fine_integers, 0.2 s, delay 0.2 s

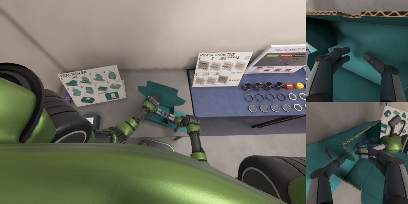R 358 -30 76, 22 80 -55, 14 54 83, 55, tips 0 -36 145, 12 36 147, -12 36 147. L 388 53 27, -3 -43 -90, 7 90 -43, 30, tips 0 23 144, 12 -25 147, -12 -24 146. Base. Camera 83 12 1002, 38 9 -92, 24 -97 0
35772,-2963,7622,3462,26427,14148,5506,0,-3638,14512,1151,3561,14656,-1151,3596,14658,38764,5273,2726,-1248,-30487,6884,3045,0,2329,14392,1152,-2456,14663,-1152,-2395,14640,0,0,0

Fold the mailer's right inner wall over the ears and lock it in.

35534,-9101,7454,3280,26591,14016,5495,0,-3665,14502,1152,3543,14692,-1151,3583,14654,38541,5438,1486,-1257,-30410,7039,6402,0,5725,14692,1151,-2447,14668,-1152,-2338,14633,-1,14,5
